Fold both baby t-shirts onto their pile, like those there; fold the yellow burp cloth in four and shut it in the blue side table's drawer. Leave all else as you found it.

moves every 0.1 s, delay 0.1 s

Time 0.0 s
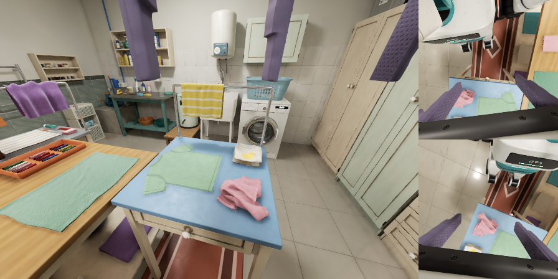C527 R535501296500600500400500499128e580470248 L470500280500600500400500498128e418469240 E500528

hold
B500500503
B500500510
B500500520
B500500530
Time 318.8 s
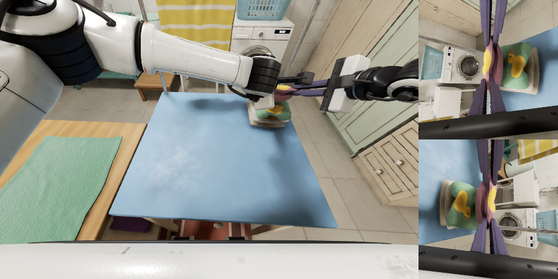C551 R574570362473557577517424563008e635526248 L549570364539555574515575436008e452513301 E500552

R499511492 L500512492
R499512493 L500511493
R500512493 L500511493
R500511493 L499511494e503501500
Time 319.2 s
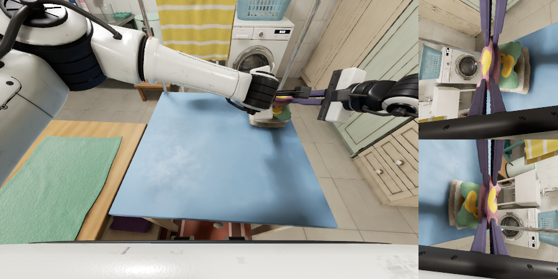C551 R574575358473558577517424563008e636528246 L549575360539555574515575436008e452516302 E500552

R499510494 L500511494e503502500
R500509495 L500509495
R500509496 L500509496
R500509497 L500509497
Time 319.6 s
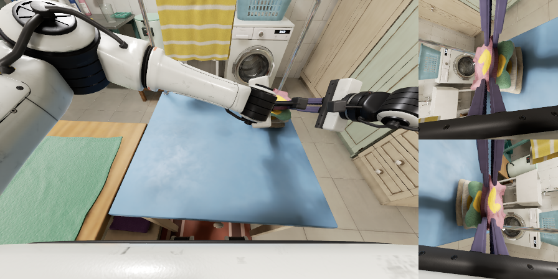C551 R574580356473558577517424563008e636530244 L549580358539555574515575436008e453517302 E500552

R500508498 L500508497
R500505498 L500505498
hold
R500500500
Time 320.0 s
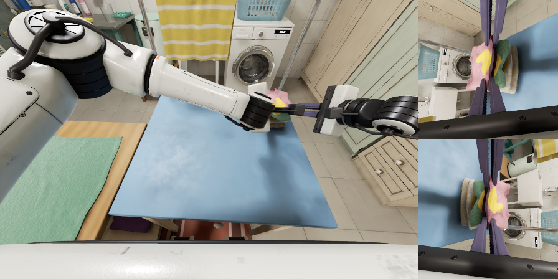C551 R574583355473558577517424563008e636530243 L549583357539555574515575436008e453519302 E500552

hold
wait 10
R500499501 L500499501
R500499501500500500507 L499499501500500500507
R501499501 L499499501
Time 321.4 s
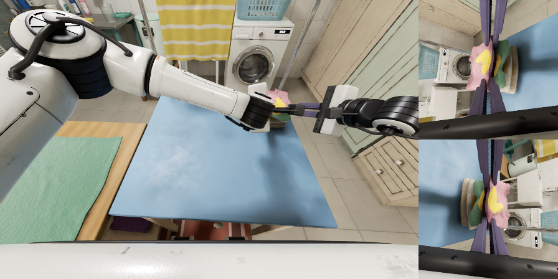C551 R574583355473558577517424563008e636530243 L549583357539555574515575436008e453519302 E500552

R501499501500500500513 L500499501500500500513
R501498502 L500498502
R500497502500500500511 L500497502500500500509
R500497502 L499497502
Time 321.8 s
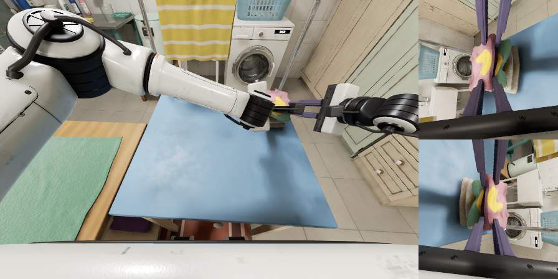C551 R574582355473558577517424563027e636530244 L549582357539555574515575436027e453519302 E500552

R501498502 L499497502
R501498500 L500498500
R500498497 L500498497
R500498495 L500498495
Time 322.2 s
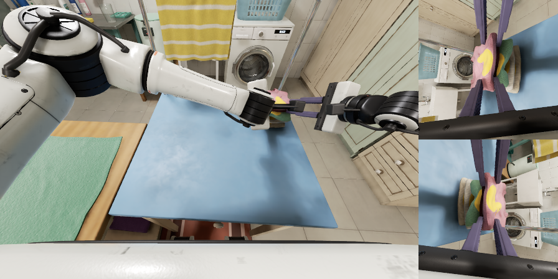C551 R575581355473558577517424563027e636530244 L549581358539555574515575436027e452518302 E500552

R500498495 L499498495
R499496491 L499496492
R499494488 L500494488
R500493486 L500493486
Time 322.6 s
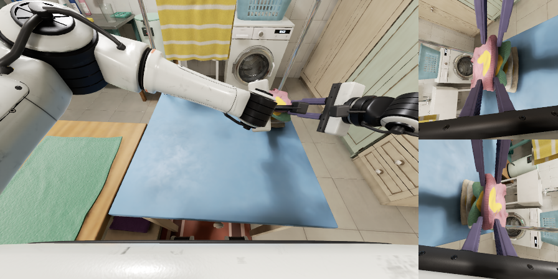C551 R574580352473558577517424563027e637531241 L549580354539555574515575436027e452517302 E500552

R500493486 L499493486
R499493487 L499493487
R499493488500500500503 L498493487500500500503
R498492493497502500500 L491489493498498500503
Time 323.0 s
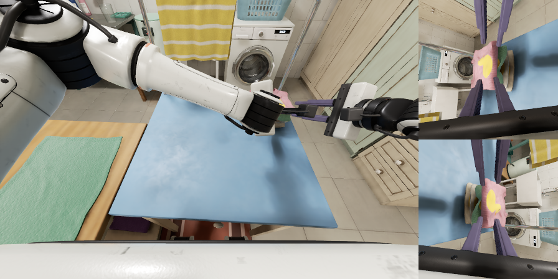C551 R574577346473558577517424563027e638532235 L548576348539555574515575436027e451514302 E500552

R496490500494503500504 L483485499496497500504e486486498
R495489504493503499500 L479484502496497500500e482484497
R496489503493504500506 L479484502496497500500e481486497
R496489503493504500500 L479484502496496499500e481488497
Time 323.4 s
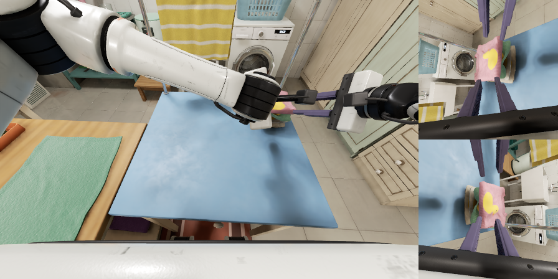C551 R573572346476564573519429568033e637530238 L541570347536559573518572433031e446509301 E500552

R496489504493504500500e496485518 L479483502496496499503
R496489504493503500500e495482517 L479484502496496500500
R496489503493503500503e495485516 L479484502497497500500
R496490502493504500500 L479484502496497499500
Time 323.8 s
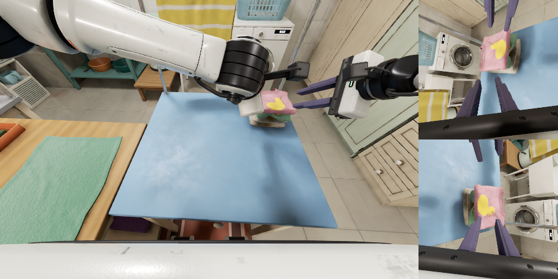C551 R571567347480572567523437574036e635524246 L531562348533562571522568430034e437504299 E500552

R496491503493504500500 L480485502496497499500
R498493502 L488491501498498500500
L497497500500499501503
hold
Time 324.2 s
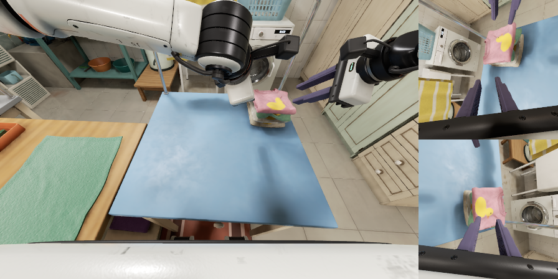C551 R570564348483577562527443578036e633519252 L525557349531565569525565428034e430501297 E500552

L500500501500500500500
L499500501
hold
hold
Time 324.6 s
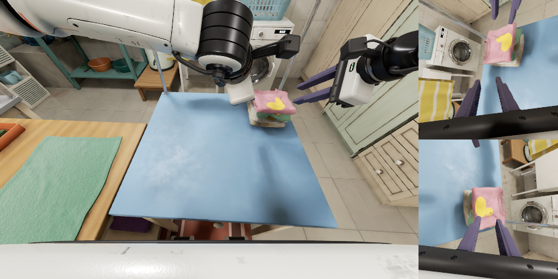C551 R570564348483577562527443578036e633519252 L525557349531565570525565428037e430501297 E500552

R497502505494499497506 L490493505500500501500
R494504510489498495512 L480486509501500503500
R492504513488497494500 L476483511501500503500
R494504512488497494518 L477483510501500503500
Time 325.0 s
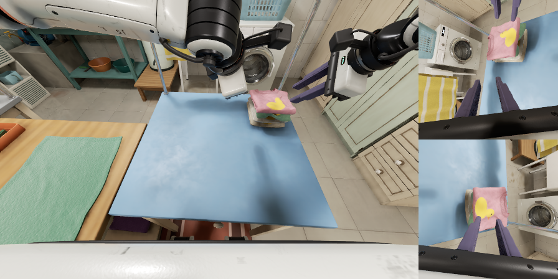C551 R568565351486584553522451584036e630516258 L519553351529565570523566429037e427499296 E500552

R494504511488497495500 L477483510501500503500
R493504511488497495524 L476484510501500503503
R494505511488498494500 L476483511501499503500
R494507511489498494500 L477483511501499503500
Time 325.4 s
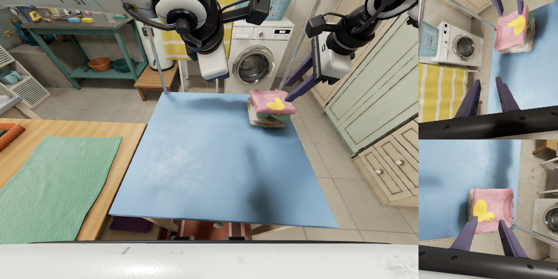C551 R565567356491593535514466593059e620510272 L508546356526565571520568430037e418497293 E500552

R495510510489497495500 L477484510501500503500e486493491
R496511510490497497500 L477484510501500503500
R496512510490497497500 L477483510500500503500
R496514510490497497500 L477483510501500503500
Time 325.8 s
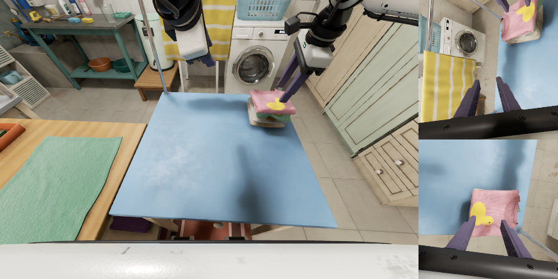C551 R563571360496598519509482598060e608508284 L498539360523566572517570431040e412495289 E500552

R496514509490497497500 L477484511501500503500
R497514508491497497500 L477484511501500503503
R498516505495499498500 L479484511501500503500
R499518502 L480484512501499503500
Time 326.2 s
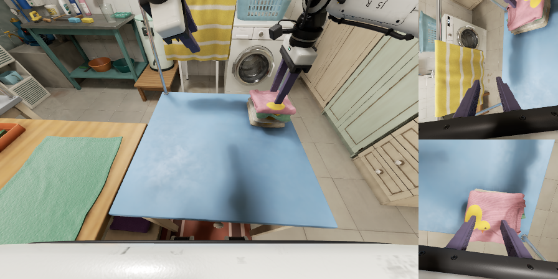C551 R561578364500600504503496600060e596511294 L488531365520566573514572432040e406494286 E500552

R501517501 L483484513501500503500
R501517500 L484485514501500503500
R500514500 L485487515501500503500
R500511500 L487487515501500502500
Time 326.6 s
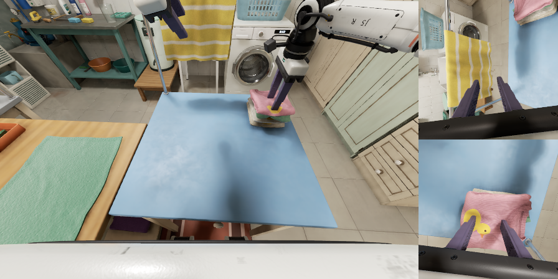C551 R561585364500600504504496600060e595514295 L480524371517566574511573432043e404494284 E500552

R500509500 L488487516501500502500
R500509500e499499500 L488487517501500503500
R500510500e499501501 L488487517501500503500
R500509500 L488487516501500502500
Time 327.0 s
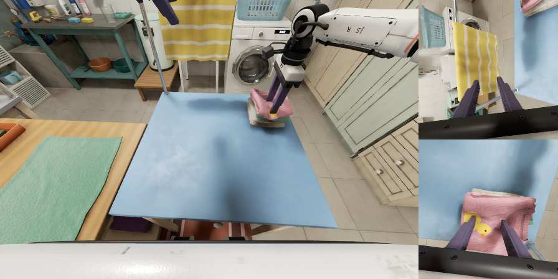C551 R561589364500600504504496600060e595515295 L474518378515565574508574433043e405493285 E500552

R501508500 L488487516501500502500
R500506499 L488487517501500503500
L488487517501500503500
R500504499 L488487517501500502500
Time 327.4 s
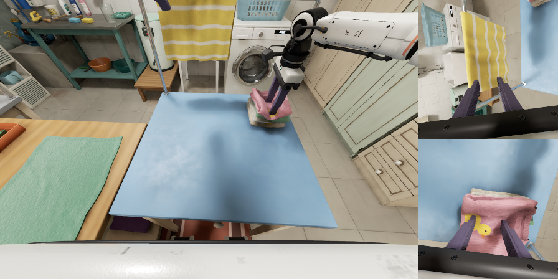C551 R561590365500600505504495600060e595516295 L469512385513565575505575434043e408493286 E500552

R500497499 L488488517501500502500
R500488499 L488488517501500503500
R500483499 L489487516502500503500
R500481499 L489487515502500502500
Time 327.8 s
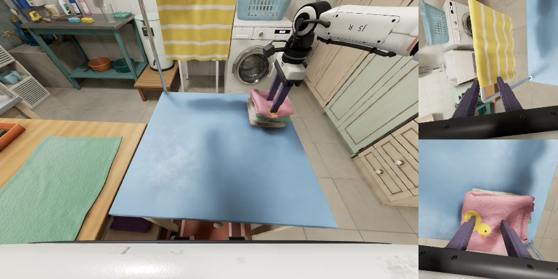C551 R561586364500600504504496600060e595515295 L463507392510565575501576435043e412492287 E500552

R499480499 L493492509
R500480499
R500480499 L500499500
R499480499501500500495
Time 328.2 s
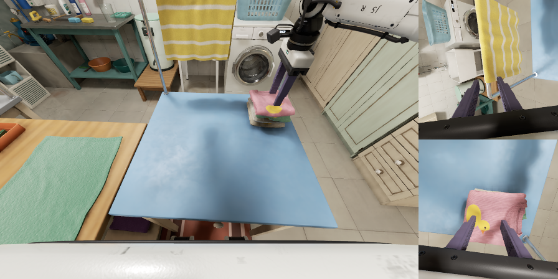C551 R561578364500600504504496600060e595511294 L461504395510564576501576436043e415492288 E500552

R496479498506500500500
R494479496511500500490
R493478495513500501500
R492479495512500501500e517486482 L500500500
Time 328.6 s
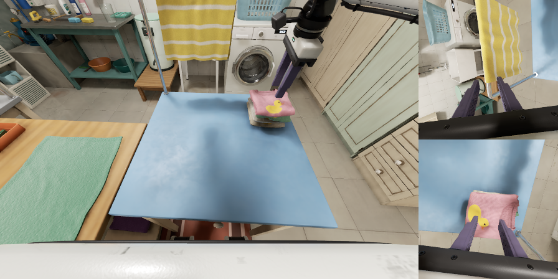C551 R559568363500599516504484599050e599507290 L461504395510564576501577436043e415492288 E500552

R495487497507500500500
hold
R500501500
hold
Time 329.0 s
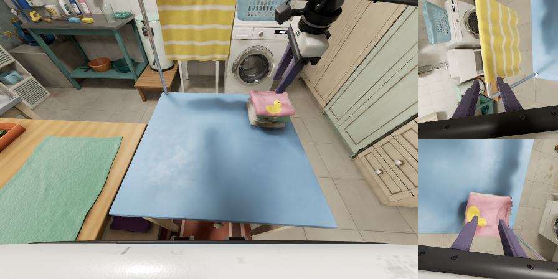C551 R558564362500597525504475597050e603503285 L461504396510564576501577436043e415492288 E500552

R499499500
R495491503503500501500
R490483505506500501500
R487480506506500500500
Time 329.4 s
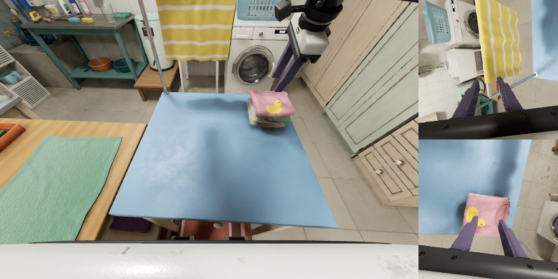C551 R556561362499596527504473596050e603502285 L461504396510564576501577436043e414492288 E500552

R487480507506499500497
R488480507507500500500
R488480506507500501500
R487480506506500501500
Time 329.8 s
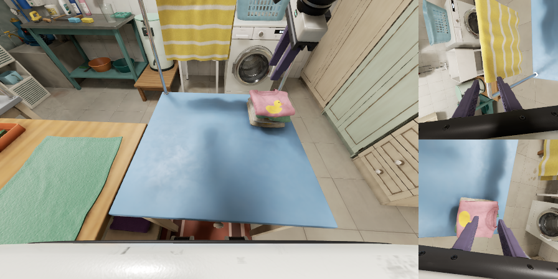C551 R550552365499593537504463593047e601499285 L461504396510564576501577436043e415492288 E500552

R487480507506500500500
R487481507507500500500
R487481507507500500500
R488480507506500500497
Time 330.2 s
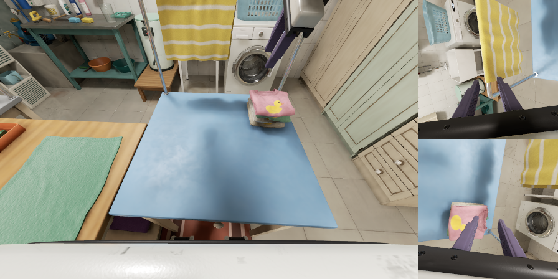C551 R544544368498589546504454589047e599496285 L461504396510564576501577436043e415492288 E500552

R488480507506500501500
R487481507507500501500
R487481508507500500500e492491498
R487482509506500500500e489491500
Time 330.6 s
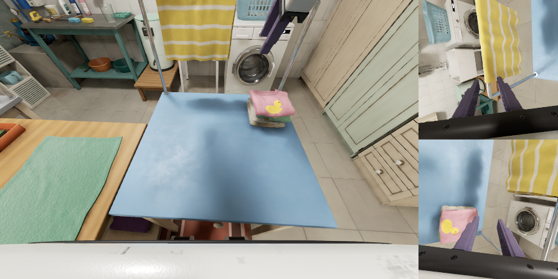C551 R539535371497584555505446584044e595493285 L461504396510564576501577436043e414492288 E500552

R487483510505500500500e488493502
R487483511504500500500e487495503
R487484512504500500500e486496503
R487484512505500500500e487496503
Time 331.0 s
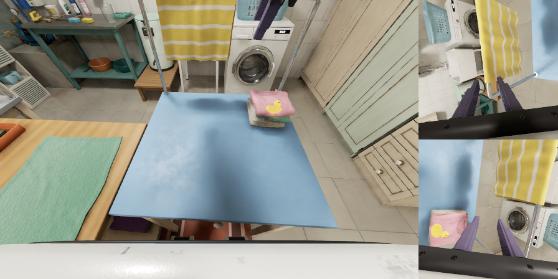C551 R533527376497580560505440580044e590489285 L461504396509564576501577436043e415492288 E500552

R487484512505500500500e487496502
R487484512505500500500e487496502
R487484512505500500500e486496502
R487484512505500501500
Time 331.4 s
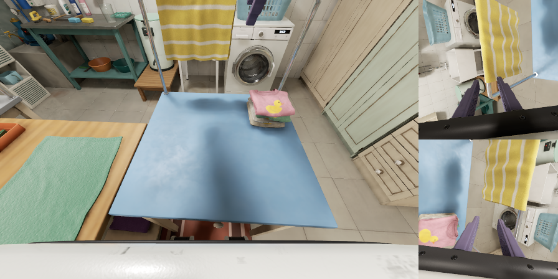C551 R527520381497575566505434575044e583487287 L461504396510564576501577436043e415492288 E500552

R487484512505500500500
R487484512505500500500
R486484511505500500500
R487484511505499500500
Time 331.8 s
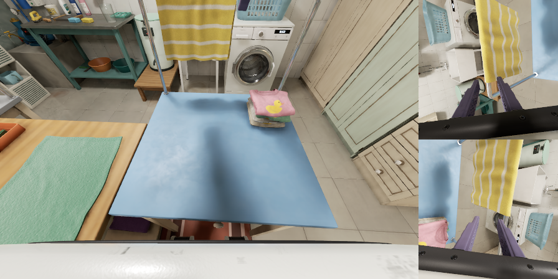C551 R521512386497570571505429570044e576486288 L461504396509564576501577436043e415492288 E500552

R487484512505499500500
R487484513504500500500
R488485511504500500500
R493491506503500500500
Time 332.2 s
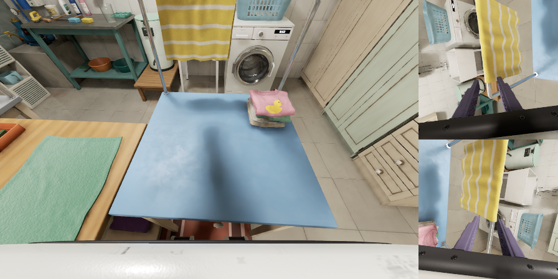C551 R515505392497566575505425566044e568485289 L461504396509564576501577436043e415492288 E500552

R498497502
hold
hold
R501506507 L500505507
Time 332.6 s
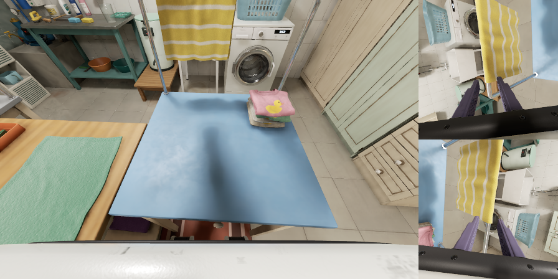C551 R514504393497564577505423564044e565485289 L461504396510564576501577436043e415492288 E500552

R502511514 L501510514
R502514517 L501513517
R502512516 L500513516
R502511515 L501511515
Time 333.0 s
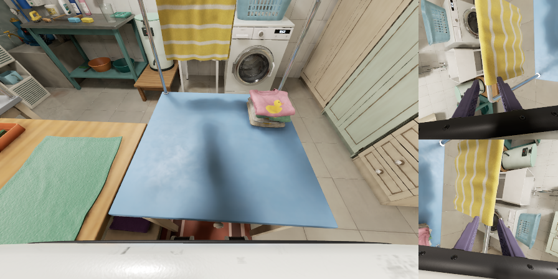C551 R515508398497564577505424564044e563488292 L461508401510564576501576436043e417494290 E500552

R502511514 L501512514
R502510512 L501510512
R501508510 L501508510
R500507508 L500507508
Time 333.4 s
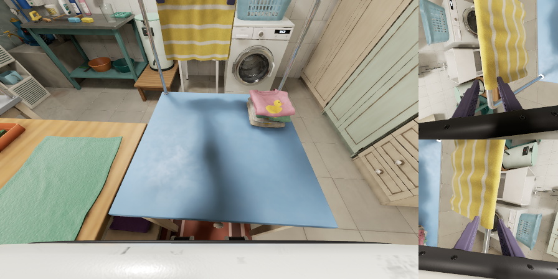C551 R516513404497564577505424564044e560492294 L461513407510564576501577436043e422497294 E500552

R500507508 L500508508
R501508509 L500508508
R501508509 L501508508
R500507508 L501507508
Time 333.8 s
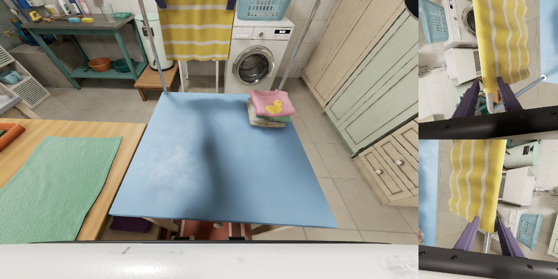C551 R516516408497564577505424564044e557495296 L461516411510564576501577436043e424499295 E500552

R500507507 L500507508
R500506503 L500506504
R499504499 L501504499
R500503497 L500503497
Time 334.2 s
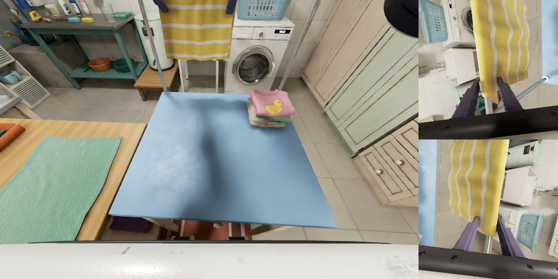C551 R516519410497564577505424564044e555498297 L462519413510564576501577436043e427501297 E500552

R500503497 L499503497
L499502498
R500501499
R500500498500500501497 L500499498
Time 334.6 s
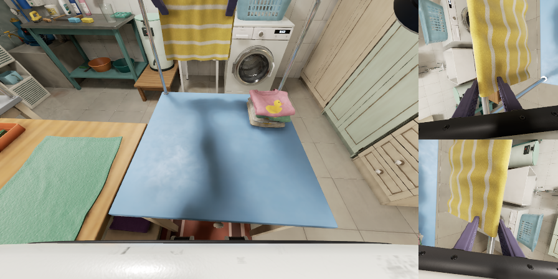C551 R516520409497564577505423564044e558497297 L461520412510564576501577436043e424501296 E500552

R500498496500500501509 L500498496
R500497495 L500497496
R499498495 L500496496
R499499495 L500497496
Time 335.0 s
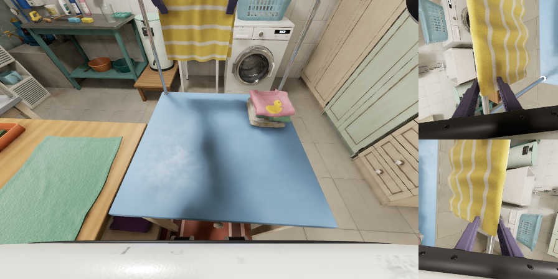C551 R516519408496564577505423564043e559496297 L461519411509564576501577436043e423501296 E500552

R499498495 L500497496
hold
hold
R500501499
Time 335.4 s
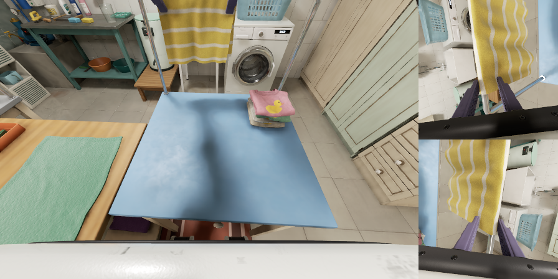C551 R516518407496563577505423564044e560495296 L461518410509564576501577436043e422500295 E500552

L500500500
hold
hold
hold
